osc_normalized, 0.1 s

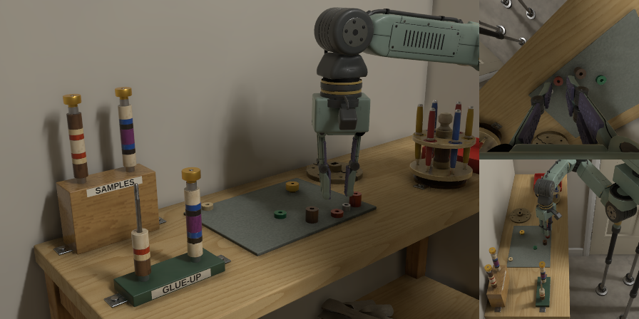R 557 -112 62, 0 1 -100, 91 42 0, 25. Camera 314 702 374, 44 -85 -30, -89 -45 -2

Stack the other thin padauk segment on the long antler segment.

[-0.001, 0.000, -0.006, 0.000, 0.000, 0.000, 0.58]
